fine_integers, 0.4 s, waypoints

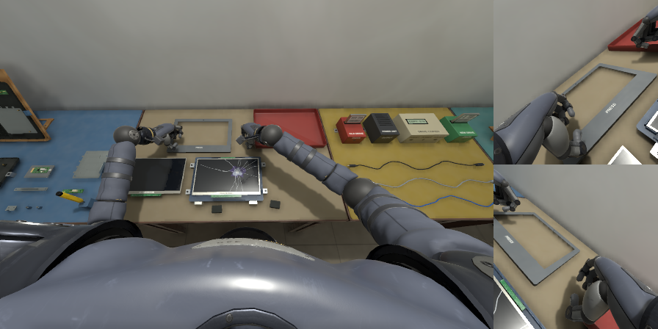R 556 52 37, 3 23 -97, 91 40 13, 14, tips 16 26 105, 18 67 105, 6 44 73, -10 40 65, -21 39 59. L 528 347 38, 8 -22 -97, -97 22 -13, 15, tips 17 -25 105, 18 -66 105, 6 -44 73, -10 -41 65, -21 -39 59. Base. Head 5 62. Camera 114 6 648, 47 4 -88, 9 -100 0
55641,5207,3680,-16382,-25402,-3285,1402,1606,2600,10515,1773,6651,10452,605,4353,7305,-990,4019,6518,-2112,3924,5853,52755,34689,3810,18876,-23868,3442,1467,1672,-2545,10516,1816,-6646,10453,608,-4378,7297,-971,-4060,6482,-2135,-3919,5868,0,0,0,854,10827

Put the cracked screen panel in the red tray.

51703,1729,4131,-14576,-28655,-1974,2681,1586,1768,10681,1639,7639,10815,605,4353,7405,-992,4020,6530,-2112,3924,5953,49059,28778,4282,17297,-27242,1987,2692,1596,-1731,10581,1549,-7626,10718,609,-4378,7398,-971,-4060,6582,-2135,-3919,5968,2,0,-1,851,10826
